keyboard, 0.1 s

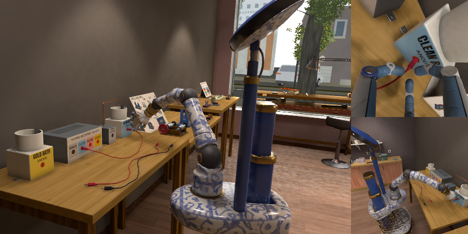R -256 451 1785, -64 71 30, 5 -35 93, 24, tips 0 -20 133, 17 10 133, -17 10 132. Base. Camera 1374, 1 20 98, 100 -4 0

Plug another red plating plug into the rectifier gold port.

> d8 r4 s6 e4
